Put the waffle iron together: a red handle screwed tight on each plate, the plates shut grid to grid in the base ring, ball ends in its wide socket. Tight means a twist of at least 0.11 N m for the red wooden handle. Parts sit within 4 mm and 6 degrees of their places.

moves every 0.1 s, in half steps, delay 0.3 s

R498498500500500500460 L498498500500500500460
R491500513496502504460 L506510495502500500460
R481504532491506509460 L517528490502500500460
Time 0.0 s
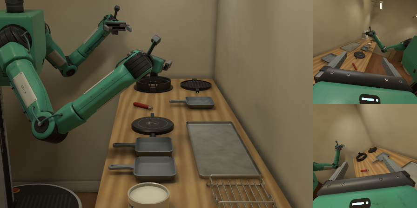C518 R502577624526507596592529473110e412627571 L456570779529506405405494470110e373632831

R471508553485510516460 L529548485504500502465
R465510568482514520477 L538564480506500501500
R459510576478518522500 L546574477508500501500
R458510579478518524500e496474476 L548576477506500501500
R458510579480520524500e508472483 L548574477506500501500
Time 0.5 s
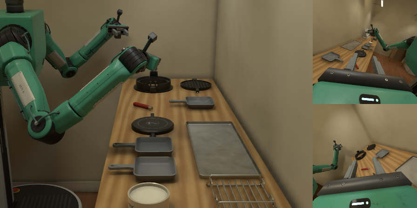C518 R498579632530517594587534465046e409626569 L461577776529509405405494470046e374633829

R458512579480520522500e519470490 L546574475508500501500
R458512579480520522500e532466497 L548574475508500501500
R457510577480522522500e545468510 L548572477508498501500
R455510577480522520500e559474526 L548574477508498503500
R455510577480524520500 L546574477508500503500
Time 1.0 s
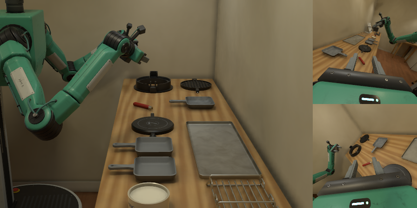C518 R488582652540541582571542444046e409619563 L474597770529515405405495470046e378638823

R457510575482524520500 L546574477506500501500
R457510575482524520500 L546574477506500501500
R455510575482526520500 L548574477508498501500
R455508575482526518500 L548572477508498501500
R459506569483524514500 L542566480506500501500e531506467
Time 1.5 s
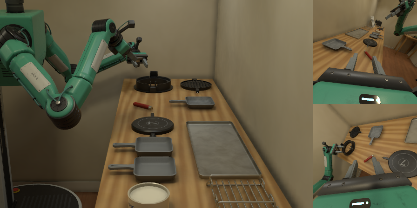C518 R477585672546562563549542423046e424612570 L487617764528521406405495470046e384641817

R465504556485520512500e561454570 L532554483506500501500e529504469
R477502534491514509500e540456536 L521532488
L507512493
R496500500
hold
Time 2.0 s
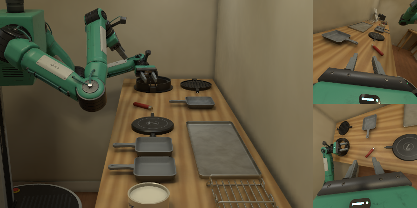C518 R468588690548576543526534410046e445603592 L499634759528527408405495470046e391642809

hold
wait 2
R496498498 L496496498
hold
L498496500
hold
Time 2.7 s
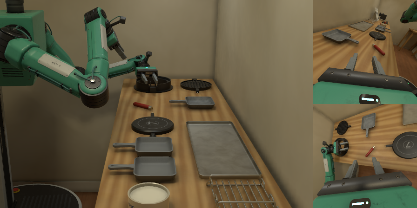C518 R467588690548577542525534409046e447600593 L499635758528527408405496469046e392642809

hold
hold
R498490500e500492500 L498488498e502488500
R498476500e500478500 L498476498e502474500
R496460498e500464502 L498460500e504462498
R496448498e502454502 L498450500e504456500
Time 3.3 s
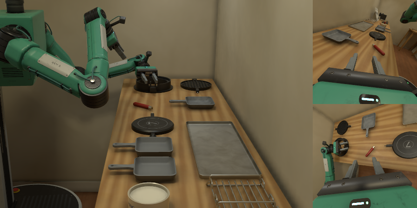C518 R467588690548577542525534409046e447600593 L499635759528527408405496469046e392642809

R498446498e504452504 L498444498e506454499
R500452500e502456502 L498452498e504456500
R498456500e500460500 L498456500e504458498
R498458498e500460500 L498458500e504458498
R498458498e500462500 L498458498e504458498
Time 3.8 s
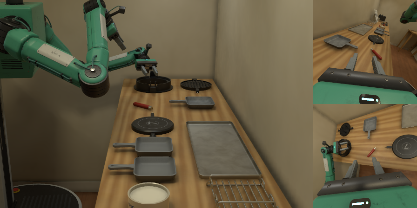C518 R467576690548577542525534409046e447591594 L499623758528527408405496469046e392633809

R498460498e498462500 L498460498e504458498
R498458498e498460500 L498458500e504456498
R498456498e500458500 L498456500e504456498
R498458498e500460500 L498456498e504458498
R498464500e498464498 L498462498e502460498
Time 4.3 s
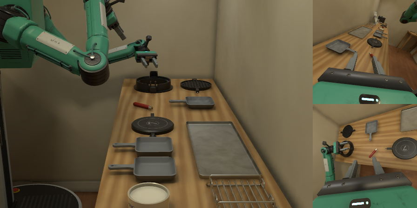C518 R467566690548577542525534409046e447580594 L499613758528527408405496469046e392623809

R496478500e494474497 L498476498e502466496
R496490498
R498498498
hold
hold
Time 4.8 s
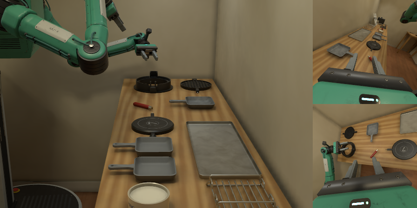C518 R467557690548577542525534409046e447570593 L499604758528527408405496469046e392612809

hold
B501502498
B504510489
B510523475
B516536460
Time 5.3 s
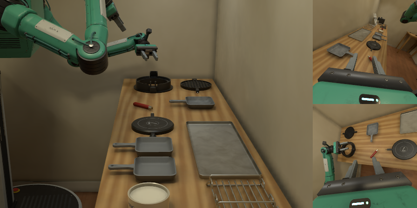C518 R467557690548577542525534409046e447570593 L499605758528527408405496469046e392612809

R501500510498500500500 B522546449
B525553442
L498498502 B527556439
B527556438
B524551443
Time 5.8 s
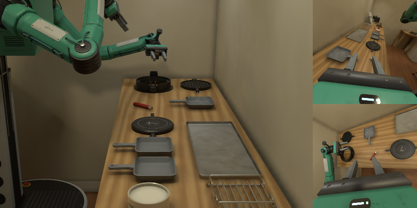C518 R472557691553577535513534407046e440570596 L512604754517527405402496482046e409612816

B520543452
B515532464
R493496494 B509520478
hold
hold
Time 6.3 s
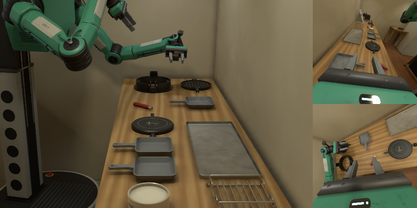C518 R479558692559578524494533406046e429570605 L532605746497527404400495502046e444612827

hold
hold
hold
hold
hold
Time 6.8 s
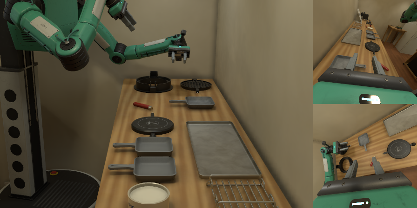C518 R479557690559577523492534406046e427570606 L533604743495527404400496504046e450612828

hold
hold
hold
hold
E514506
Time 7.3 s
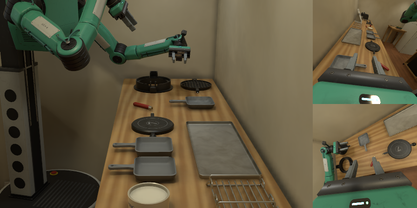C518 R480557691559577523492533406046e428570607 L533604744495527404400496504046e450612828

E541517
E576531
E606543
E624550
E624550
E606543
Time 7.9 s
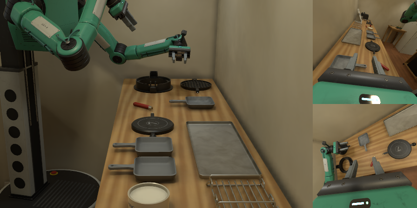C518 R480557691559577523492533406046e427570607 L533604744495527404400496504046e450612828

E572529
hold
hold
hold
hold
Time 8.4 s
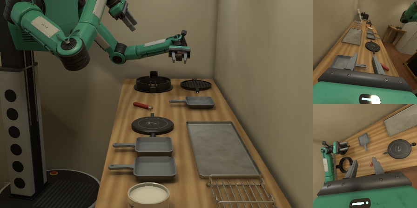C518 R480557691559577522492533406046e427570607 L533604744495527404400496504046e450612828

hold
hold
R499522508499504504500e498488493 L507508511504500499500
R501548517496510507500e503490497 L515518524509500499500
R502572526494514511500e511512516 L528530537514500496500
R505588537495514515500e519534533 L537540542516500495500
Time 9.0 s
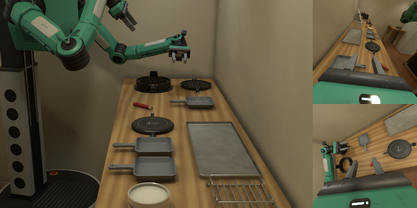C518 R480557691559577522492533406046e427570607 L533604744495527404400496504046e450612828

R507592542498514520500e522524535 L541546541515500492500
R509592543499514523500e524510531 L544548538516498490500
R511590544500514525500e524518537 L545550536516498490500
R509590543500512525500 L545548536516498490500
R507592542498512520500 L542548539515498492500
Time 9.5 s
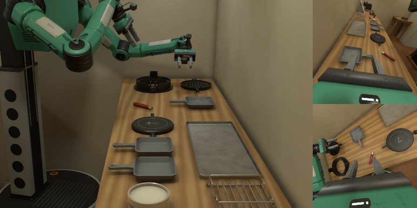C518 R482576698552585513478528407046e431572612 L542613753496538408400499504046e455607830

R505592537493514515500 L538542544516498495500
R500594532489516509500 L532534550518498497500
R496594526484516503500e518510535 L524530554519500500500
R491596520482518498500e525486527 L517524556520500502500
R491594514479518493500e528482530 L515522556522500505500
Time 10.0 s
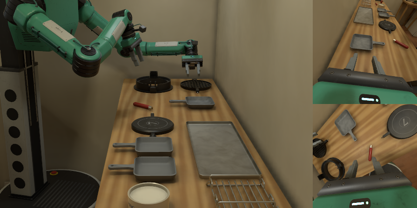C518 R484601709535593506462520410046e436580623 L554626763501550414400505502046e461602829

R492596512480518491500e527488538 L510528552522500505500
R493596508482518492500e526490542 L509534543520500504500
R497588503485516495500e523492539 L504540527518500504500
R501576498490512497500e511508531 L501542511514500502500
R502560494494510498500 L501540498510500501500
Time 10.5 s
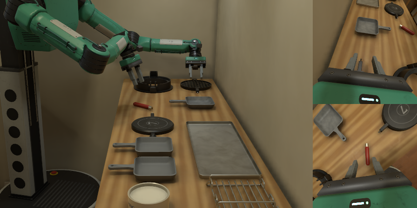C518 R483630715537591482446505416046e442580633 L560636779499566425400502503046e466595831

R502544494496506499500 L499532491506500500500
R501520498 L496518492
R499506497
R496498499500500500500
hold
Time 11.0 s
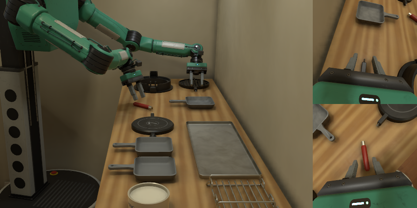C518 R484647715537589472439500421046e444582640 L561646780498573431400500503046e469593827

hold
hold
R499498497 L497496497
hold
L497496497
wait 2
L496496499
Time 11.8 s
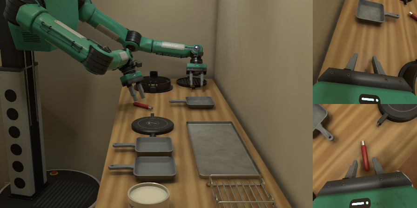C518 R484647715537589471439500421046e444582641 L561646780498573432400500503046e469593827

L494492513
R497500497 L492486537501498498500
R496502499 L489480560501496498500
R496504499502500501500 L487476572501496498500
R498504499 L489488560498496499500
R499506497 L492510531
L495518509500498500500
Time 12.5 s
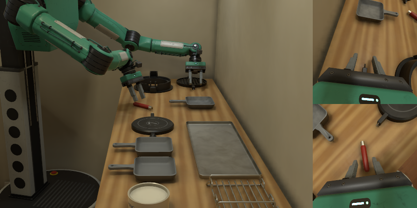C518 R484647714537589471439500421046e444582640 L560645785499573432400500502046e467593832

R499502497 L496510499
R499498497 L496500499
hold
hold
hold
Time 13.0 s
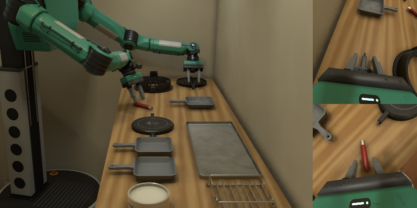C518 R484648714536589472439500421046e444583640 L558645795501573431400501500046e465593836

R498518499 L498516499
R498536499 L496534499
R498538499499500502500 L497538497
R498524499 L498526499
R496512499
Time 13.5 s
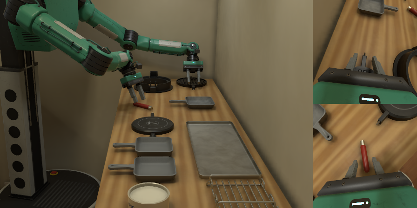C518 R484650714536589472439500421046e443584640 L558647796501573431400501500046e465593836

R496504499 L496500499
hold
R496502499500500500460 L496498499500500500460
R496502499500500500460 L498498499500500500460
R496502499500500500463 L499498497500500500462
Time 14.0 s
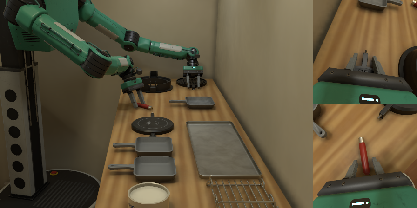C518 R484655714536589472439500421046e442586642 L558653796501573431400501500046e466594833

L497496497
R499498497
R499482497499496502500 L497492497496500499500
R501458498497490503500 L497486491492500499500
R506434502496484507500 L498476474484500499500
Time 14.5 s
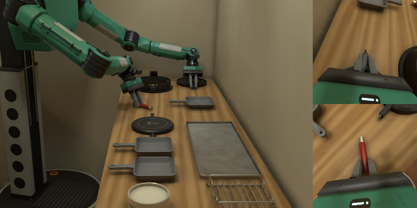C518 R484655715536589472439500421020e442586642 L558653796501573431400501499016e466594833

R511422504492478512500 L496466454477502499500
R517422506491472516500 L491460436477502499500
R522430505489468515500e530438510 L488458427477504499500e502514469
R523440506488468517500 L486456428477506501500e503514465
R525448508490468518500 L483458431479508501500
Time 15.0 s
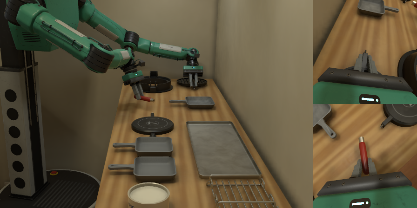C518 R486644715534590472448494415020e446579640 L558650792501566425400501499016e465595832

R529456509492466518500 L482462439481506500500
R529460509492466518500 L481464443481506500500
R529462507491466516500 L481466448483506501500
R529466507491466516500 L481468450483506501500
R530470506492466516500 L481468456483506501500
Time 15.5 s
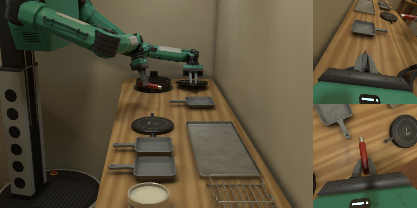C518 R493629717528592473477479405020e452566643 L555642774497550414400500504016e464600827

R529468507493466515500 L480468458483508501500
R529470507494464513500 L479470462483508501500
R530470504494464513500 L480470466483508501500
R528472503496464511500 L480472479485506501500
R530472504496462511500 L481470487485506501500
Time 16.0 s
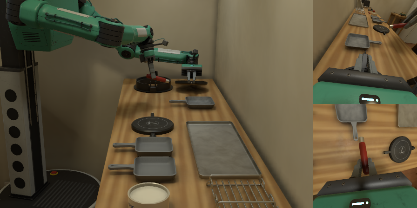C518 R501621720521594473511470405020e456557648 L551635762491536407400500510016e463603822

R531476502495462509500 L482472496483506501500
R531476502496462507500 L482472496482508503500
R529478501496462505500 L485476495482508503500
R530478499496462505500 L485474493484506503500
R532478500496460505500 L484474492484506503500
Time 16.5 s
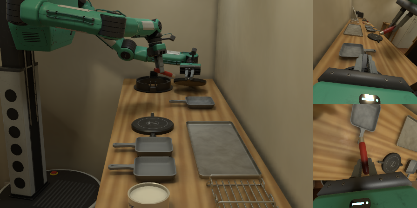C518 R510614721520595476545469416020e458550651 L547629757485523404401501516016e462605820

R530480499495462503500 L483478494486506504500
R529482501495462503500 L484480497487506502500
R531484502495462503500 L484482497487506502500
R532486506496460501500 L485484493489506503500
R529490509496460501500 L485488489495506503500
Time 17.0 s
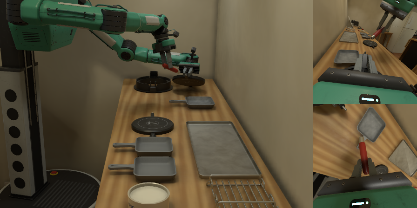C518 R519610721523595479573469438020e459545653 L544624757479510403402501522016e462605818

R529494516493462502500 L487490489498504499500
R527500521493464502500
R524506529495466503500
R519512532496470501500 L496494499
R513514530496478501500
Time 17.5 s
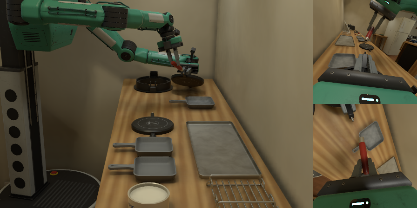C518 R528607724527595483590469469020e460542657 L541622755474503404404501526016e462606817

R508514526497484501500
R503508516
hold
hold
hold
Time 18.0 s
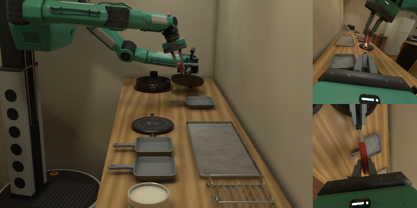C518 R533610731529595485595470492020e461544666 L541622755474503404404501526016e462606817

hold
hold
R494496498
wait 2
R496496499
hold
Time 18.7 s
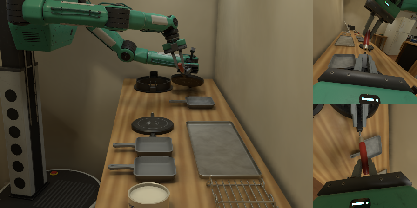C518 R534611732529595486595470493020e461544667 L541622755474503404404501526016e462606817

R496498499
R496504499
R497508501
R499506504
R498504506
R498502506
R499500504
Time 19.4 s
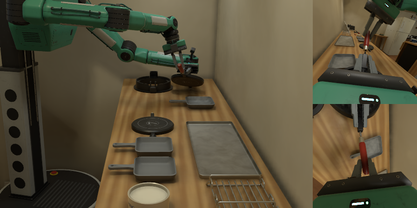C518 R534613733529595486595470493020e461545667 L541622755474503404404501526016e462606817

R498500506
R498502508
R499504508
R500504506
hold
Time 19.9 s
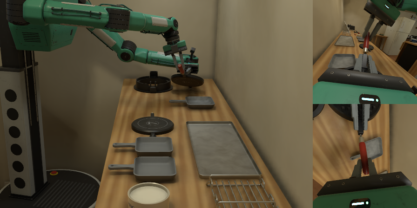C518 R534614735529595486595470493020e461546669 L541622755474503404404501526016e462606817

R495498503
hold
hold
R497500501503500499530
hold
R496498499500500500500
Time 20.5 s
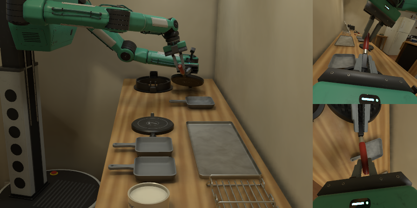C518 R535615736529595486595470493020e461546671 L541622755474503404404501526016e462606817

hold
R496496499502498501500
R496498499509496499500
R497502501520494498500
R497504501528492499500
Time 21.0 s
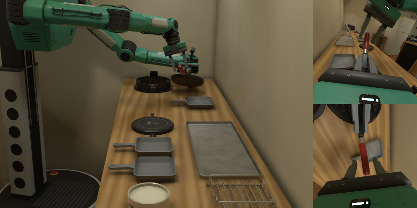C518 R535615736529595486595470493050e461547671 L541622755474503404404501526016e462606817

R499504504532490498500
R499502504535490497500
R496502505535490497500
R497500503535490497500
R498500506535490497500
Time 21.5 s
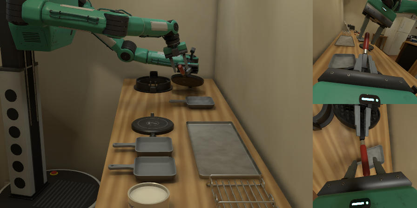C518 R535616737530595508595470493050e460550662 L541622755474504404404501526016e462606817

R498500506535490497500
R496500505535488497500
R497500503535488497500
R497500503535490497500
R497498503535490497500
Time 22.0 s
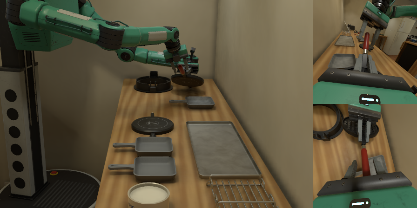C518 R535617739530587540595470493050e456560649 L541622755474504404404501526016e462606817

R497498503534490499500
R497498503532490498500
R495498503533490496500
R496496501531492495500
R496496501523490493486
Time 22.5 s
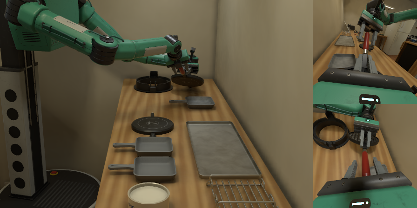C518 R535617741526569567595471493050e450573643 L541622755474504404404501526016e462606817

R496496501506474468500
R496496501490460442500
R496498499480452426500
R499496497479450424500
R497498497479450424500
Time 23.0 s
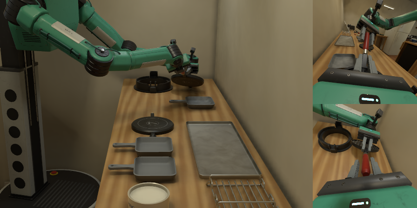C518 R535618741523553581590457503036e444584644 L541622755474504404404501526016e462606817

R496498499479452424500
R496496499479452424500
R496496499479454428500
R498496499486470453500
hold
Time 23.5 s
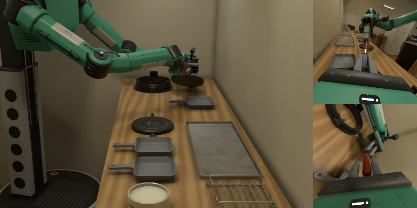C518 R535618741523553582533417544036e443587645 L541622755474504404404501526016e462606817

hold
hold
hold
R498496499502498501464
hold
hold
